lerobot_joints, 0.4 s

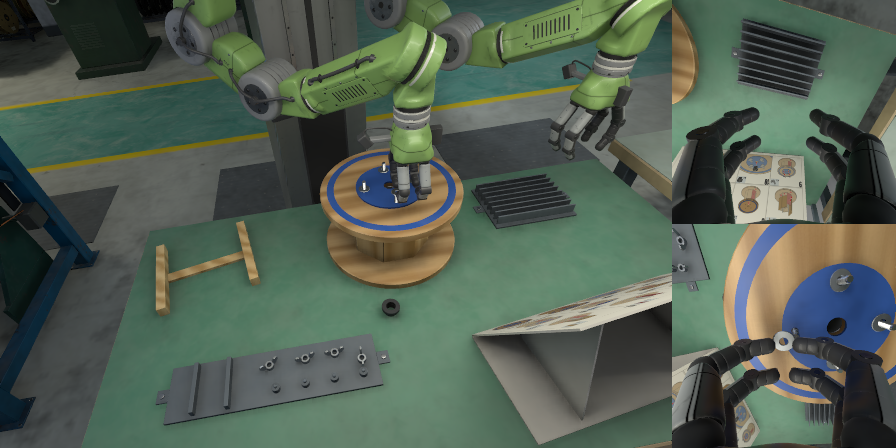R joints -35 -33 77 70 117 150 -7, 367 -1 196, 1 0 -100, -93 36 -1, 16, tips 18 -16 131, 18 16 131, -18 13 130, -18 -13 130. L joints 26 -22 76 60 115 153 -5, 428 365 210, -1 0 -100, 9 100 0, 55, tips 18 36 147, 18 -36 147, -18 -36 147, -18 36 147. Torso joints 808. Base. Camera 841 -327 660, -68 25 -68, 42 90 -9
{"right_j1.pos": -34.7, "right_j2.pos": -32.9, "right_j3.pos": 76.7, "right_j4.pos": 70.2, "right_j5.pos": 117.4, "right_j6.pos": 150.3, "right_j7.pos": -6.5, "right_grip.pos": 13, "right_thumb_x.pos": 18.3, "right_thumb_y.pos": -15.7, "right_thumb_z.pos": 131.1, "right_index_x.pos": 18.4, "right_index_y.pos": 16.4, "right_index_z.pos": 131.0, "right_middle_x.pos": -18.4, "right_middle_y.pos": 12.6, "right_middle_z.pos": 130.2, "right_ring_x.pos": -18.4, "right_ring_y.pos": -12.8, "right_ring_z.pos": 130.1, "left_j1.pos": 25.6, "left_j2.pos": -22.1, "left_j3.pos": 76.3, "left_j4.pos": 60.1, "left_j5.pos": 115.3, "left_j6.pos": 153.3, "left_j7.pos": -5.2, "left_grip.pos": 44, "left_thumb_x.pos": 18.4, "left_thumb_y.pos": 35.9, "left_thumb_z.pos": 146.6, "left_index_x.pos": 18.4, "left_index_y.pos": -35.6, "left_index_z.pos": 146.8, "left_middle_x.pos": -18.4, "left_middle_y.pos": -35.7, "left_middle_z.pos": 146.6, "left_ring_x.pos": -18.4, "left_ring_y.pos": 35.6, "left_ring_z.pos": 146.6, "t1.pos": 808.0, "forward.pos": 0.0, "left.pos": 0.0, "turn_left.pos": 0.0}

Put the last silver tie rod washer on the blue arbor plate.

{"right_j1.pos": -37.6, "right_j2.pos": -31.4, "right_j3.pos": 75.4, "right_j4.pos": 70.2, "right_j5.pos": 117.6, "right_j6.pos": 150.7, "right_j7.pos": -4.0, "right_grip.pos": 1, "right_thumb_x.pos": 18.3, "right_thumb_y.pos": -14.6, "right_thumb_z.pos": 130.1, "right_index_x.pos": 18.4, "right_index_y.pos": 13.4, "right_index_z.pos": 129.3, "right_middle_x.pos": -18.4, "right_middle_y.pos": 13.0, "right_middle_z.pos": 130.4, "right_ring_x.pos": -18.4, "right_ring_y.pos": -13.2, "right_ring_z.pos": 130.3, "left_j1.pos": 25.6, "left_j2.pos": -22.1, "left_j3.pos": 76.3, "left_j4.pos": 60.0, "left_j5.pos": 115.3, "left_j6.pos": 153.4, "left_j7.pos": -5.2, "left_grip.pos": 44, "left_thumb_x.pos": 18.4, "left_thumb_y.pos": 35.7, "left_thumb_z.pos": 146.4, "left_index_x.pos": 18.4, "left_index_y.pos": -35.6, "left_index_z.pos": 146.8, "left_middle_x.pos": -18.4, "left_middle_y.pos": -36.0, "left_middle_z.pos": 146.6, "left_ring_x.pos": -18.4, "left_ring_y.pos": 35.9, "left_ring_z.pos": 146.6, "t1.pos": 808.0, "forward.pos": -0.1, "left.pos": 0.0, "turn_left.pos": 0.0}
